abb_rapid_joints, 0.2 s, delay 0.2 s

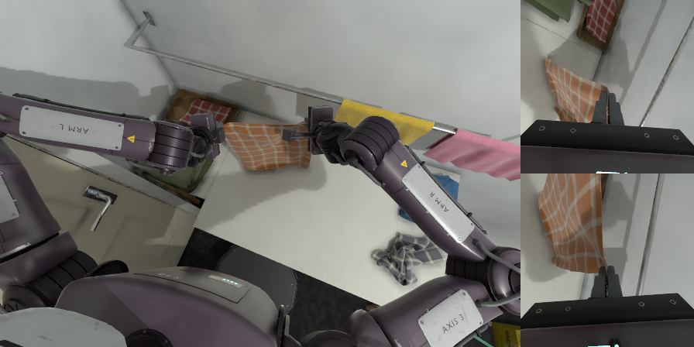R joints 74 55 -67 115 -63 -25 31, 573 -132 400, 62 30 -73, 71 17 68, 2. L joints 127 29 -121 127 -68 -25 105, 513 122 400, 68 6 -73, 71 17 68, 2. Torso joints 892. Base. Camera 215 -129 988, 29 16 -94, 23 -97 -9
T_ROB_R: MoveAbsJ [74.3,55.3,-67.0,115.1,-63.0,-24.8,31.1], vmax, fine, tool0;
T_ROB_R: g_MoveTo 2.0;
T_ROB_L: MoveAbsJ [126.7,29.3,-121.5,126.6,-68.0,-24.7,104.8], vmax, fine, tool0;
T_ROB_L: g_MoveTo 2.4;
Set_torso [891.7];
Set_base [0.0,0.0,0.0];

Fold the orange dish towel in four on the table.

T_ROB_R: MoveAbsJ [73.2,56.4,-67.2,116.4,-63.1,-24.5,31.7], vmax, fine, tool0;
T_ROB_R: g_MoveTo 0.0;
T_ROB_L: MoveAbsJ [126.0,29.1,-121.2,127.9,-68.6,-24.2,106.4], vmax, fine, tool0;
T_ROB_L: g_MoveTo 0.0;
Set_base [0.0,0.2,0.0];
